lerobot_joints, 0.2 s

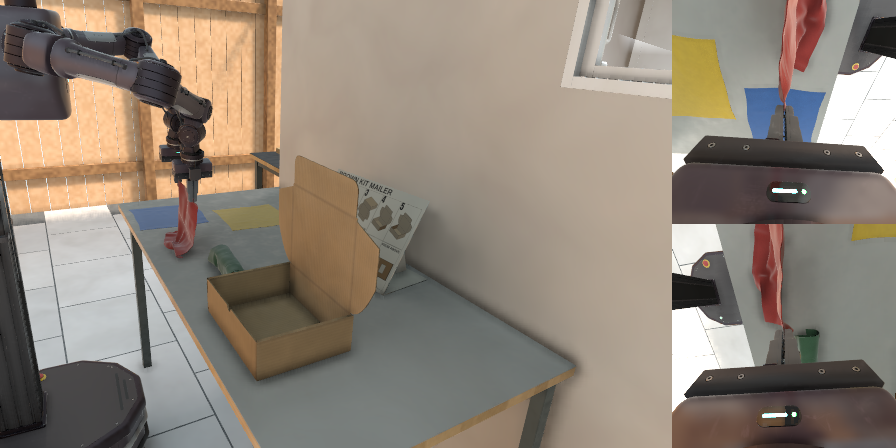R joints 78 39 -101 100 -66 -8 58, 443 -114 998, 0 15 -99, 100 1 0, 2. L joints 95 19 -124 96 -65 -1 77, 443 114 998, 0 13 -99, -100 0 0, 2. Torso joints 919. Base. Camera 137 -1573 1461, 46 82 -34, 88 -47 6
{"right_j1.pos": 77.7, "right_j2.pos": 38.6, "right_j3.pos": -100.9, "right_j4.pos": 99.7, "right_j5.pos": -65.8, "right_j6.pos": -8.3, "right_j7.pos": 58.5, "right_grip.pos": 2, "left_j1.pos": 95.0, "left_j2.pos": 18.7, "left_j3.pos": -123.8, "left_j4.pos": 96.2, "left_j5.pos": -64.8, "left_j6.pos": -0.6, "left_j7.pos": 76.6, "left_grip.pos": 2, "t1.pos": 919.2, "forward.pos": 0.0, "left.pos": 0.0, "turn_left.pos": 0.0}

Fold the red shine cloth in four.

{"right_j1.pos": 76.7, "right_j2.pos": 36.3, "right_j3.pos": -101.6, "right_j4.pos": 94.1, "right_j5.pos": -64.0, "right_j6.pos": -7.6, "right_j7.pos": 55.3, "right_grip.pos": 0, "left_j1.pos": 93.1, "left_j2.pos": 17.2, "left_j3.pos": -125.0, "left_j4.pos": 91.1, "left_j5.pos": -62.5, "left_j6.pos": -0.2, "left_j7.pos": 73.7, "left_grip.pos": 0, "t1.pos": 922.0, "forward.pos": 0.1, "left.pos": 0.1, "turn_left.pos": 0.0}
